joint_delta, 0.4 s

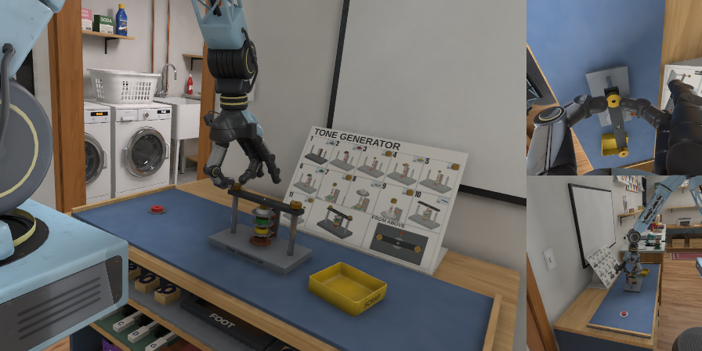R joints -5 21 1 122 -7 29 28, 624 48 151, 13 -4 -99, 96 -26 14, 16, tips 0 -22 157, 30 98 175, 0 18 161, -30 98 175. Torso joints 521. Camera -99 -438 411, 84 48 -26, 52 -85 9

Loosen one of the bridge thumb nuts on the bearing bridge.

R663510659500486499132486t500507497i500500500m500488493r500500500
